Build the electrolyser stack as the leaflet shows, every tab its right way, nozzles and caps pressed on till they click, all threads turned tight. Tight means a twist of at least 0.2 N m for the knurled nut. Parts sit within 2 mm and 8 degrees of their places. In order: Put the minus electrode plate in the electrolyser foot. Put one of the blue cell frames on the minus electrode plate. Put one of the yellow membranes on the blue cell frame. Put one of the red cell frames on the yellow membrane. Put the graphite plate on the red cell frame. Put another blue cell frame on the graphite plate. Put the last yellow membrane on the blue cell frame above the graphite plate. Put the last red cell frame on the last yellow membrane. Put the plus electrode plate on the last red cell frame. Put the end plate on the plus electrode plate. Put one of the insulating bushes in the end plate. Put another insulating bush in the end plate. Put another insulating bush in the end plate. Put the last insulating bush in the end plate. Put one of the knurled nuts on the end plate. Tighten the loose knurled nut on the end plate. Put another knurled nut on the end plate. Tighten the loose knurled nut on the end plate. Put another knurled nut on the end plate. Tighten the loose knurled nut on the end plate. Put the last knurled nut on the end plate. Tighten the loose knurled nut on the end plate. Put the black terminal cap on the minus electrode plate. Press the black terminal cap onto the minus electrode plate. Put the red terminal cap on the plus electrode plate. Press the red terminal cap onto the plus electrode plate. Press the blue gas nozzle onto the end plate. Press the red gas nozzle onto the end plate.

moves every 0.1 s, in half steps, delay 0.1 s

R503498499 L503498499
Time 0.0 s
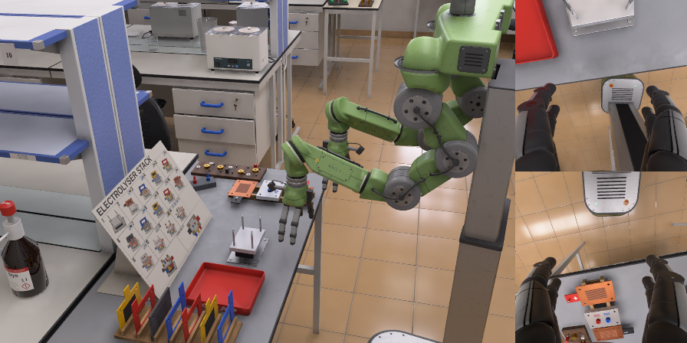C528 R560732668500600500456500410126t518426647i518574647m482574647r482426647e634689659 L520732595500600500544500590126t518574647i518426647m482426647r482574647e591688572

R503492499 L497492505495504502500
R503484499 L492484516488512503500
R502472501e498496499 L483468532481520507500e472478518
R502460501 L474454547476526509500
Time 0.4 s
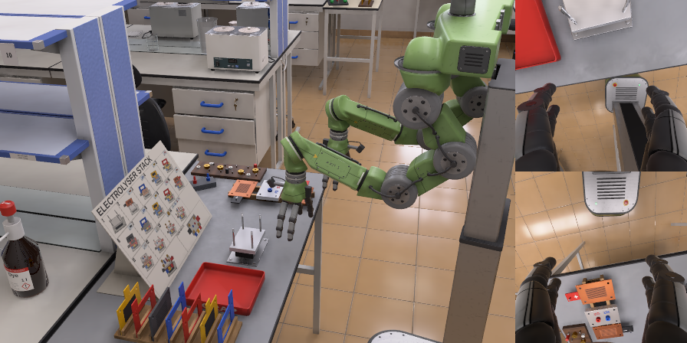C528 R560729668500600500456500410126t518426647i518574647m482574647r482426647e634688660 L518729599497600492551509585126t518574647i518426647m482426647r482574647e588686573

R500460500 L470446555487528505500
R503470499 L473444554505524498500
R503480499 L480454539517514492500
L489470524523508489500
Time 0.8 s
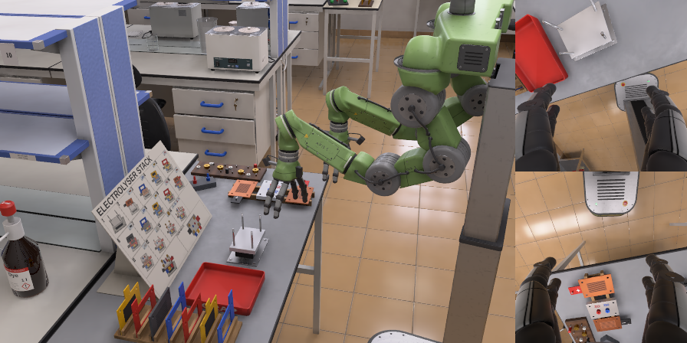C528 R560723668500600500456500410126t518426647i518574647m482574647r482426647e633685660 L512719609495599490564511576126t518574647i518426647m482426647r482574647e581681578

L496484509519504491500
hold
hold
hold
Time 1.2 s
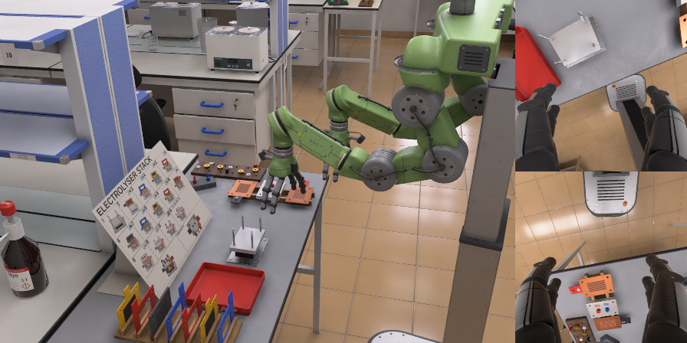C528 R560722668500600500456500410126t518426647i518574647m482574647r482426647e633684660 L511717611500600500566500575126t518574647i518426647m482426647r482574647e578677579

hold
hold
L504500500
R503498499
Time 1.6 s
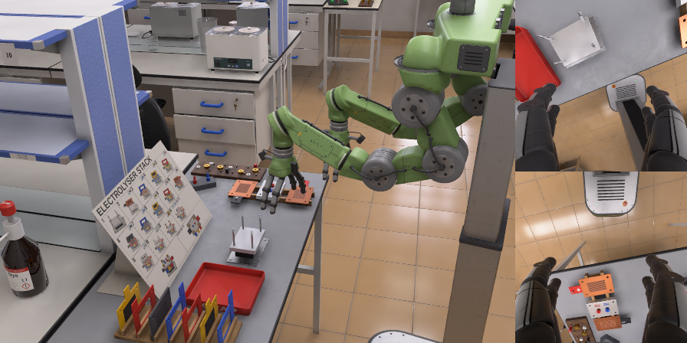C528 R560722668500600500456500410126t518426647i518574647m482574647r482426647e633684660 L511717611500600500566500575126t518574647i518426647m482426647r482574647e578677579

hold
L503498499
hold
Re507486499
B502503502
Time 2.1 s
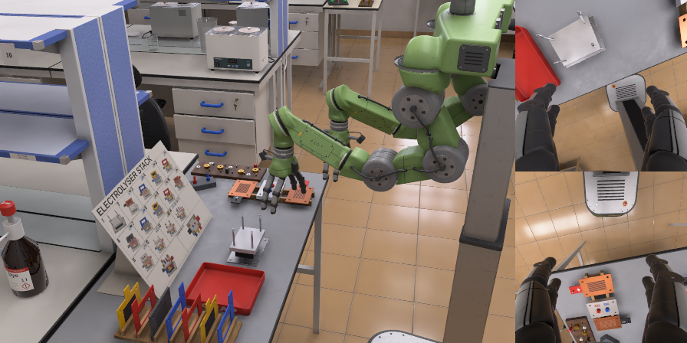C528 R560722668500600500456500410126t518426647i518574647m482574647r482426647e633684660 L512717611500600500566500575126t518574647i518426647m482426647r482574647e578677579

R503500499 B507512505
B513523510
B520534516
B525543521
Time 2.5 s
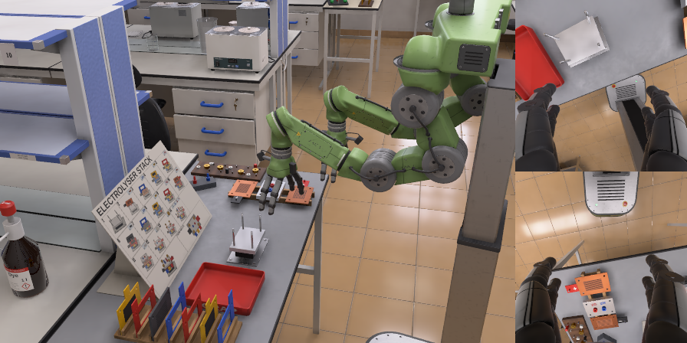C528 R556722665499600500457499410126t518426647i518574647m482574647r482426647e628683656 L509716607499600499565501576126t518574647i518426647m482426647r482574647e574677575

B529551524
B531555525
B531556525
B530553525
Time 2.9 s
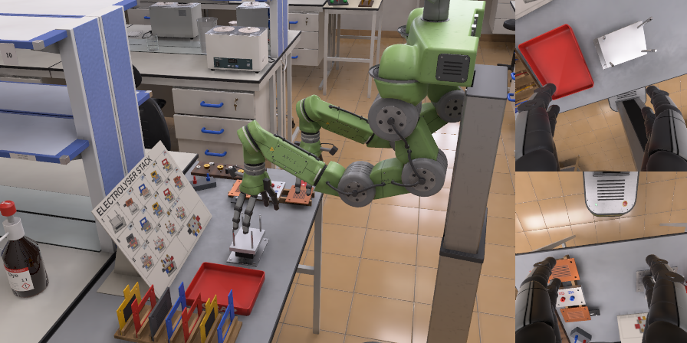C528 R531723645500600500463500407126t518426647i518574647m482574647r482426647e605683642 L487717584500600500560500580126t518574647i518426647m482426647r482574647e556677557

B528549523
B524543520
B519534516
B514523511
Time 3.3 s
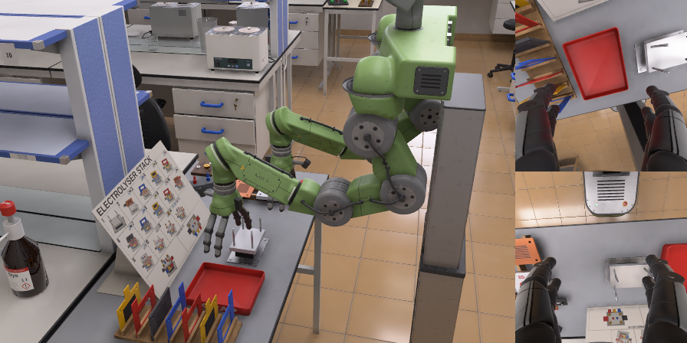C528 R509722623500600500470500405126t518426647i518574647m482574647r482426647e583683626 L469717560500600500554500584126t518574647i518426647m482426647r482574647e540677538

B507511506
hold
hold
hold
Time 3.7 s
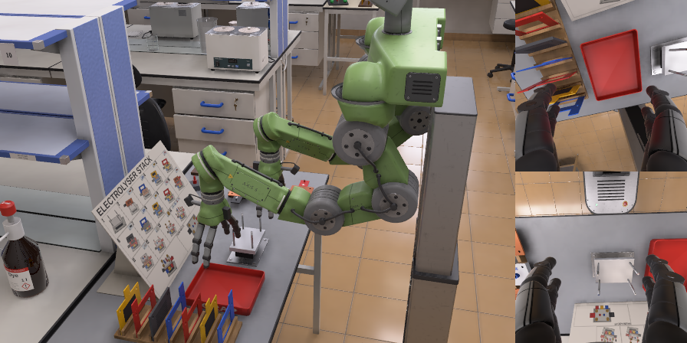C528 R502723617500600500472500404126t518426647i518574647m482574647r482426647e577683621 L464717552500600500552500585126t518574647i518426647m482426647r482574647e536677532

hold
hold
hold
hold
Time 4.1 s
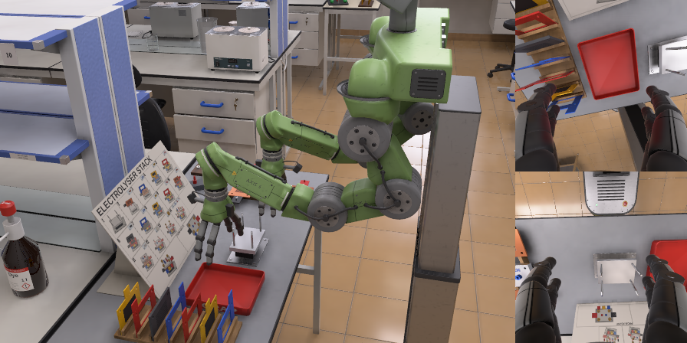C528 R503722618500600500472500404126t518426647i518574647m482574647r482426647e576683622 L465717553500600500552500585126t518574647i518426647m482426647r482574647e536677532

hold
hold
hold
R496500518502508501500t500504500i500496500m500496500r500504500 L493500492493500501500
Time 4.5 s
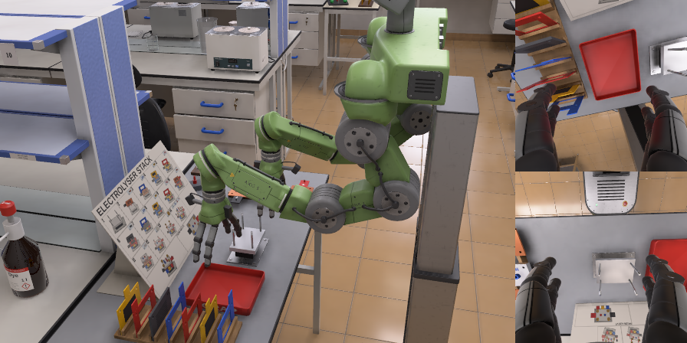C528 R503722617500600500472500404126t518426647i518574647m482574647r482426647e576683621 L465717553500600500552500585126t518574647i518426647m482426647r482574647e536677532

R487502538504518502500t500509500i500491500m500491500r500509500e490494502 L480504477487500500500
R476504566504532500500t500512500i500488500m500488500r500511500 L467504463479498497500
R467504590506544501500t500510500i500489500m500489500r500511500 L461504447476492495500
R463504609508554502500t500507500i500490500m500490500r500511500 L468502435486482498500
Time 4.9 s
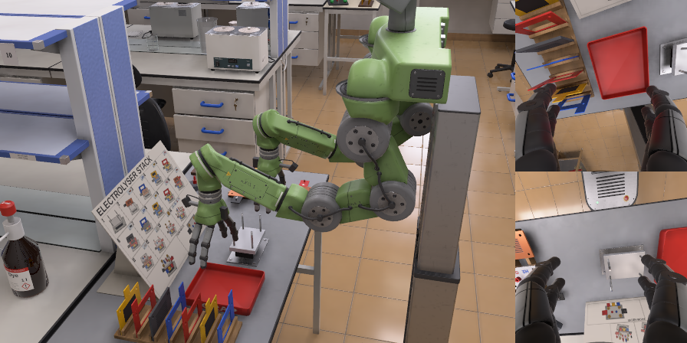C528 R500723625500600502460502408114t518435647i518565647m482565647r482435647e574682622 L461717548501600491552507585126t518574647i518426647m482426647r482574647e531676533

R462504619510558502500t500505500i500496500m500496500r500504500 L482496425499472502500
R462504621509560504500t500505500i500496500m500496500r500504500 L493492420513466506500
R462504619509560504500t500498500i500495500m500495500r500504500 L503492422520464509500
R462504621509562504500t500506501i500481500m500481500r500519500 L506494439516470508500
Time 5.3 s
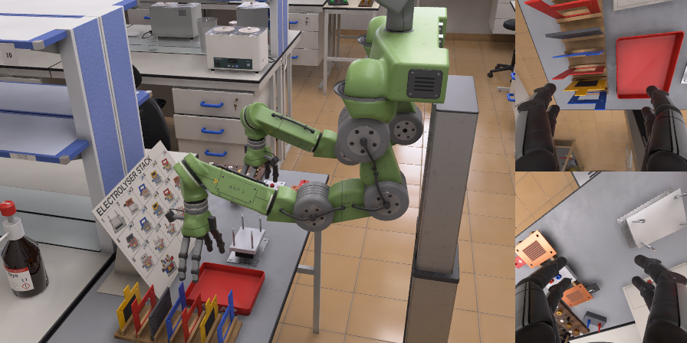C528 R491725650502600506426505433097t518443647i518557647m482557647r482443647e563681627 L455717533503599490536509593126t518574647i518426647m482426647r482574647e528675530

R459506622506564505500t500501500i500499500m500499500r500501500 L503494460511480505500
R456510623504566506500t500507500i500493500m500493500r500507500 L499498482505490503500
R458514619501566507500t500499499i500509499m500509499r500491499e437484564
R464518607496566509500e446484565
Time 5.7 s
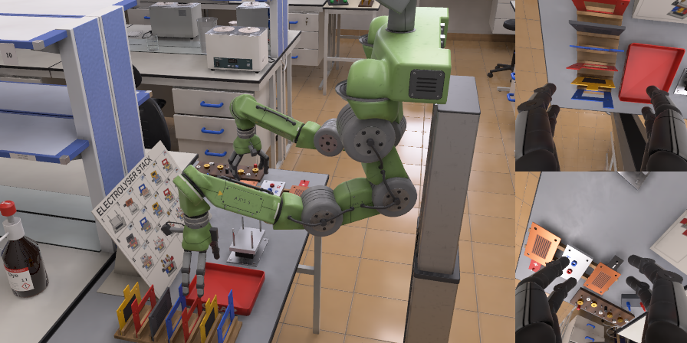C528 R483726675503600508404506473086t518446647i518549647m482549647r482451647e549678637 L456716524500600500520500598126t518574647i518426647m482426647r482574647e530675526

R470520590493564510500 L504498500
R479516561492552507500i500503500m500503500 L505496498500500500500
R489514534492536507500r500499500
R496508514497520505500 L503500497
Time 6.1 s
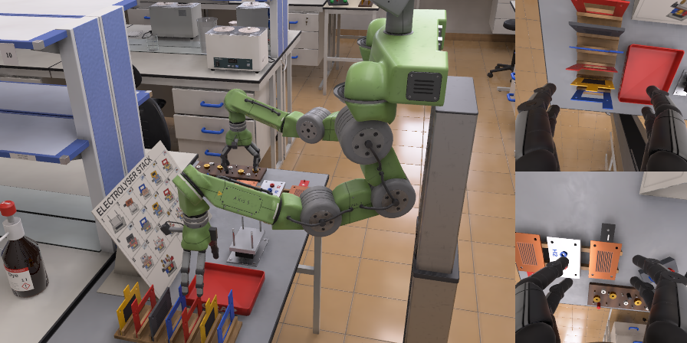C528 R475731694502600501401502517093t518445647i518554646m482554646r482446646e539673650 L456716524499600500520501598126t518574647i518426647m482426647r482574647e530675526

hold
hold
hold
hold
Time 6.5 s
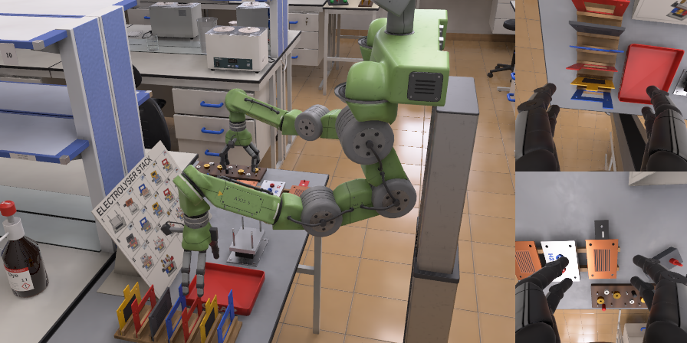C528 R475732696500600500403500526093t518445647i518555647m482555647r482445646e538673652 L456716524500600500520500598126t518574647i518426647m482426647r482574647e530675526

hold
R501498498
R502498496
hold
hold
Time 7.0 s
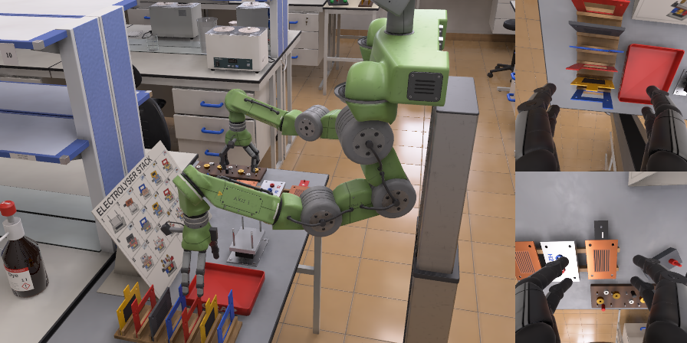C528 R475732696500600500403500526093t518445647i518555647m482555647r482445646e538673652 L456716524500600500520500598126t518574647i518426647m482426647r482574647e530675526

hold
R501514498
R500532500
R500554500
R500568500499500502500
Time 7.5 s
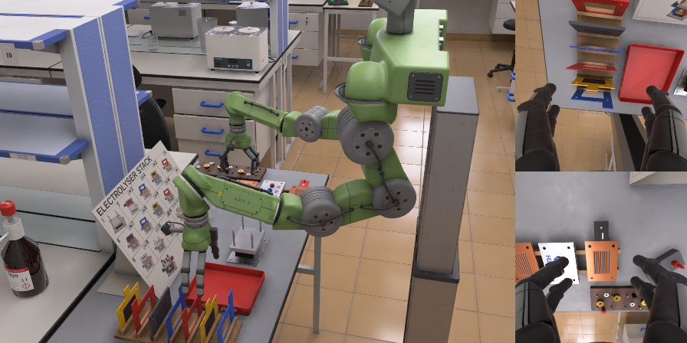C528 R474735696500600500403500526093t518445647i518555647m482555647r482445646e538674652 L456716524500600500520500598126t518574647i518426647m482426647r482574647e530675526

R500576500
R500574500
R500560500
R501544498
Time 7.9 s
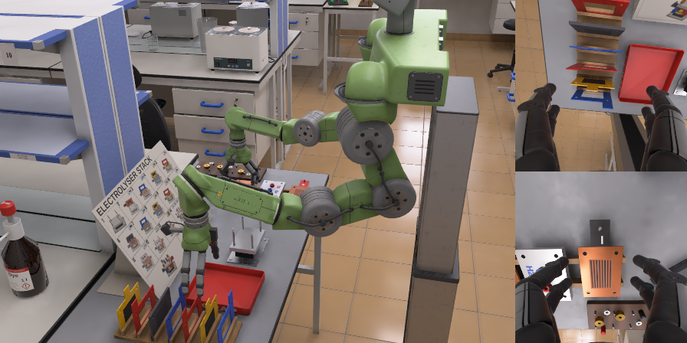C528 R474751696500600499403500526093t518445647i518555647m482555647r482445646e537678653 L456716524500600500520500598126t518574647i518426647m482426647r482574647e530675526

R503530499
R503524499
R503512499
hold
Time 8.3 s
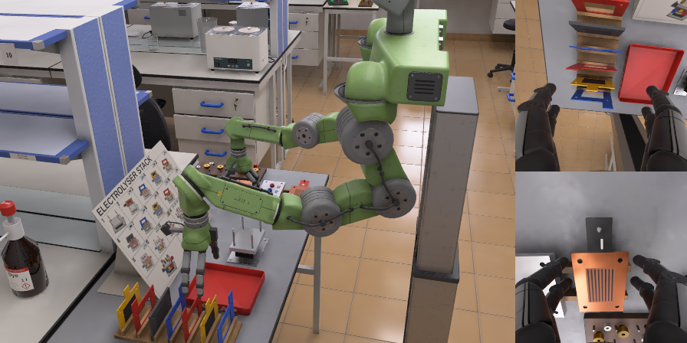C528 R474759696500600500403500526093t518445647i518555647m482555647r482445646e536680653 L456716524500600500520500598126t518574647i518426647m482426647r482574647e530675526

hold
Rt500504500i500497500m500497500r500503500
Rt500506500i500492500m500492500r500509500
Rt500507500i500490500m500490500r500505500
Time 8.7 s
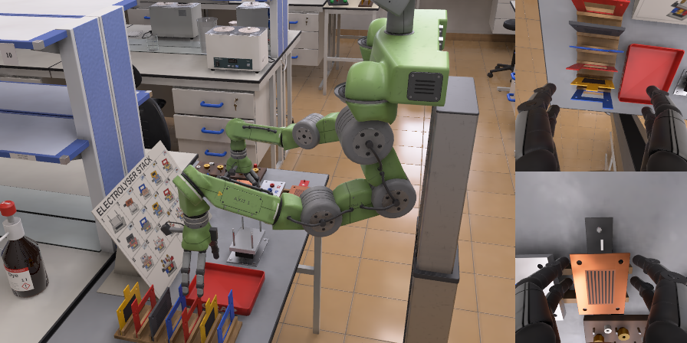C528 R474759696500600500403500526090t518447647i518553647m482553647r482447646e536680653 L456716524500600500520500598126t518574647i518426647m482426647r482574647e530675526

Rt500503500i500495500m500495500r500505500
Rt500497500i500499500m500499500r500502500
Rt500508500i500485499m500485499r500517499
Rt500519499i500470496m500470496r500532496
Rt500527497i500460492m500460492r500542492
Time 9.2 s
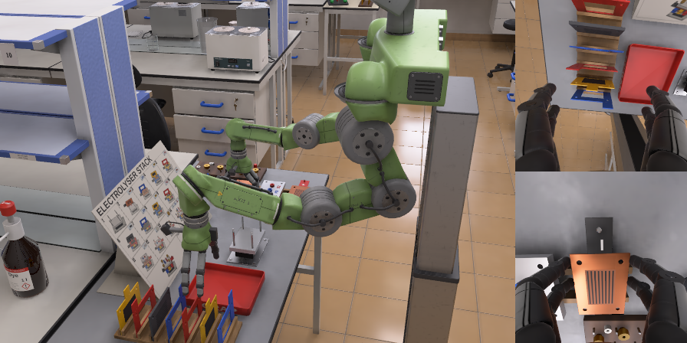C528 R474760696500600500403500526081t518450647i518547646m482547646r482451646e536680653 L456716524500600500520500598126t518574647i518426647m482426647r482574647e530675526

hold
Rt500524498i500463493m500463493r500540493
Rt500523498i500465494m500465494r500537494
Rt500521498i500467494m500467494r500535495
Rt500520498i500469495m500469495r500534495
R501496498t500518499i500470496m500470496r500532496
R501486498i500471496m500471496r500531496
R501470498
R502454496
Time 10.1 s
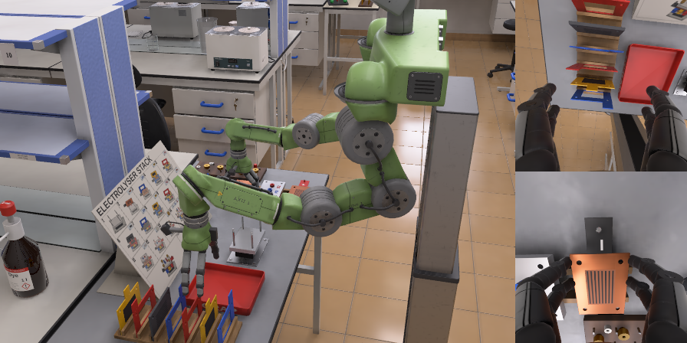C528 R474759696500600500403500526079t518451647i518546647m482546647r482451646e536680653 L456716524500600500520500598126t518574647i518426647m482426647r482574647e530675526

R502442490503498499500
R504444469504498495500
R504450444505498494500
R507454419504502495500
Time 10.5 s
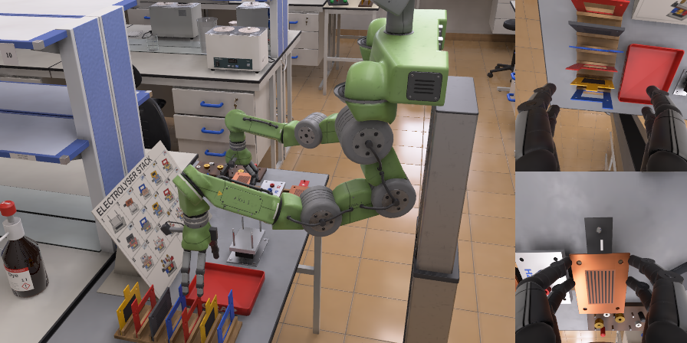C528 R474749693500600501403500525079t518451647i518546647m482546647r482451646e538679650 L456716524500600499520501598126t518574647i518426647m482426647r482574647e530675526

R507454400501508498500e524504449
R507456389498512499500e526504448
R509460385495514502500
R511464386494516504500
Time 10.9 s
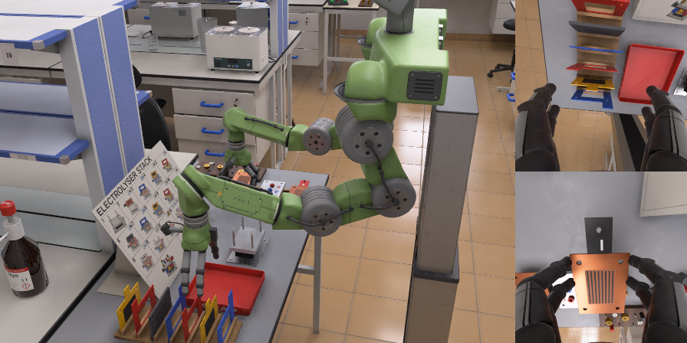C528 R475739671501600503405501530079t518451647i518546647m482546647r482451646e546680637 L456716524500600500520500598126t518574647i518426647m482426647r482574647e530675526

R514464385494516504500
R515464386494512504500
R518464385497508503500
R520464386497500501500
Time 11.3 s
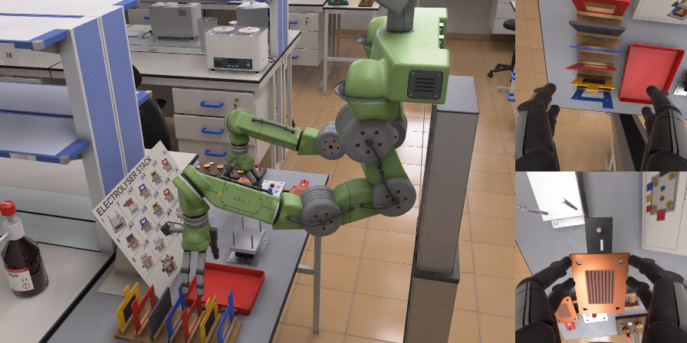C528 R477732650498600500408498539079t518451647i518546647m482546647r482451646e552679630 L456717524500600500520500598126t518574647i518426647m482426647r482574647e530675526

R522466387499492497500
R521472397500486496500
R517478411499484497500
R511486433499486497500
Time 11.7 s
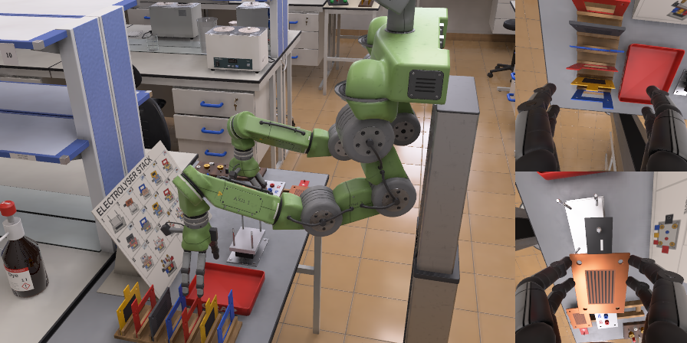C528 R481726627498600500406498535079t518451647i518546647m482546647r482451646e558675623 L456716524500600500520500598126t518574647i518426647m482426647r482574647e530675526

R508492455499490497500
R504496478498494499500
hold
hold
